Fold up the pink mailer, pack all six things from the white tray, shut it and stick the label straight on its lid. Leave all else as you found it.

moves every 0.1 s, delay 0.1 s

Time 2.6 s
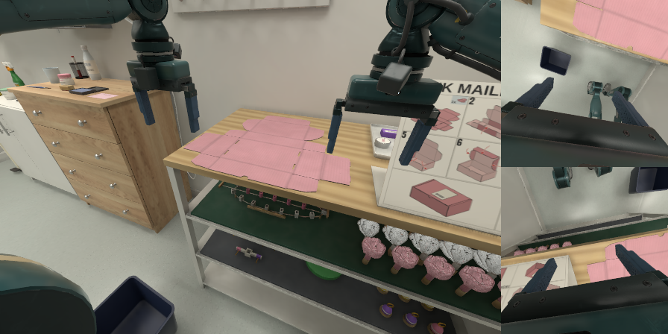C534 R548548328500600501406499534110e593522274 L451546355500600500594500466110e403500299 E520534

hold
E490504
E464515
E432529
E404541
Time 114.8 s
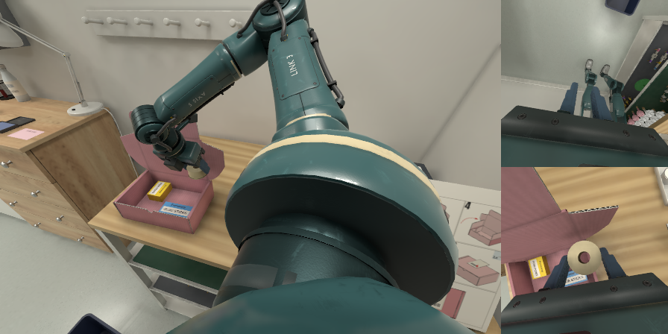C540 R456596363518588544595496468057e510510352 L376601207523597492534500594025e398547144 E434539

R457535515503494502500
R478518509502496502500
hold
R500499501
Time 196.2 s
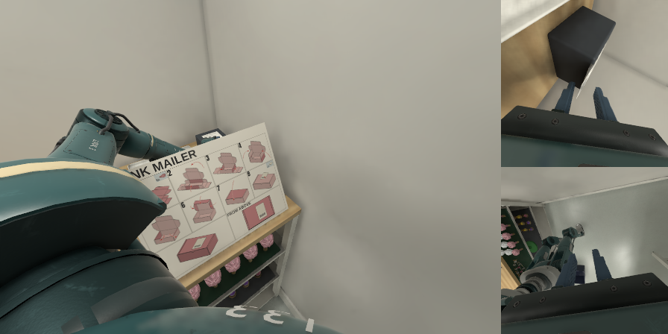C541 R595567183491599510564514425030e559537120 L463620429511524597483405525036e420554336 E539540

hold
hold
hold
hold
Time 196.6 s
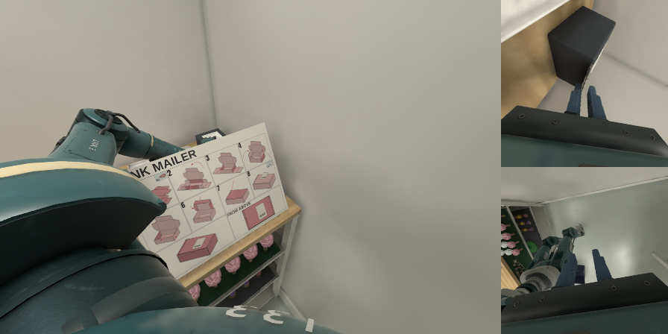C541 R595567183491599510564514425030e559537120 L463620429511524597483405525008e420554336 E539540

hold
L500502499
hold
hold
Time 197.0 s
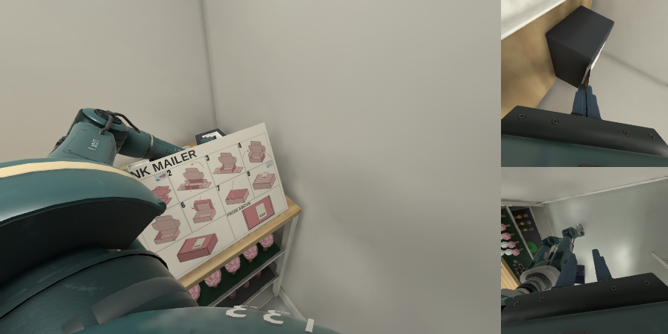C541 R595567183491599511564514425030e559537120 L463620429510523597483405525000e420554336 E539540

L500501499
L500493499501500501500
L500483499503500502500
L500469498505500503500
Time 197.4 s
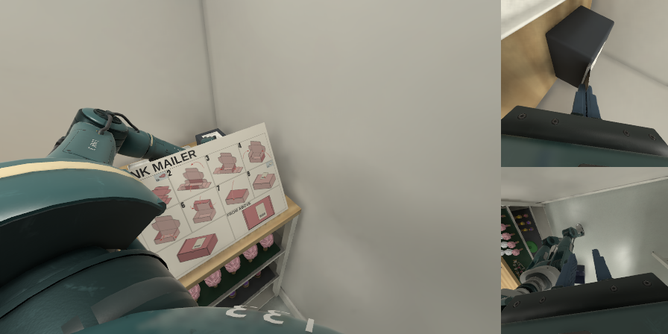C541 R595567183491599510564514425030e559537120 L463619428510523597484404525000e419554336 E539540

L500460498506500503500
L500454495507503502500
L500451489508507500500
L499447480510513498500
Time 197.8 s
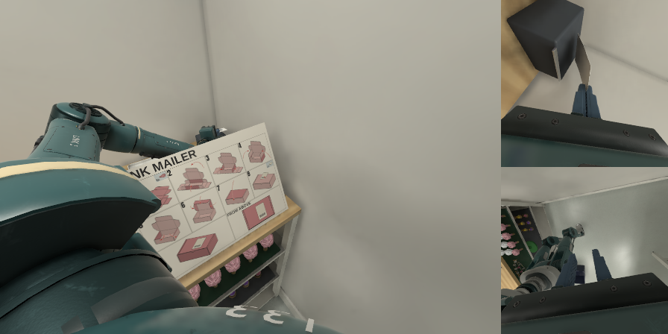C541 R595567183491599510564514425030e559537120 L463604427511516598488402517000e413549333 E539540

L498445472512518497500
L497444468514521496500
L497444466514522495500e465496457
L498444465513523495500e470500457
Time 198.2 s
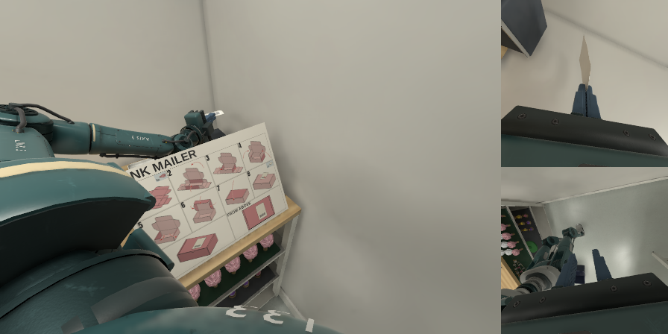C541 R595567183491599510564514425030e559537120 L462581417533499594486401504000e397545319 E539540

L498447465513522496500e475499462
L498466476508515497500e486496477
L499488491503506499500
hold
